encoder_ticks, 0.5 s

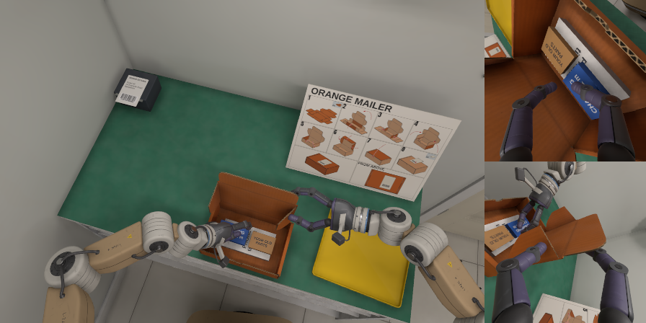R joints 72 47 -70 91 -32 30 94, 491 -98 1030, 19 94 -26, 52 13 84, 59, tips 0 -39 146, 0 37 146. L joints 67 27 -74 98 -54 -22 82, 456 29 859, 32 -57 -76, -37 66 -65, 23, tips 0 18 144, 0 -21 147. Torso joints 467. Base. Camera 214 6 1896, 41 4 -91, 10 -100 0
2865,2583,1247,3082,1688,2385,3112,59,0,-39,146,0,37,146,2805,2353,1210,3163,1438,1800,2979,23,0,18,144,0,-21,147,467,0,0,2048

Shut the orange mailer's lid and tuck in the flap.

2903,2577,1178,3144,1767,2289,2884,55,0,-35,147,0,37,147,2793,2351,1202,3151,1451,1799,2961,56,0,52,149,0,-21,147,467,0,0,2048
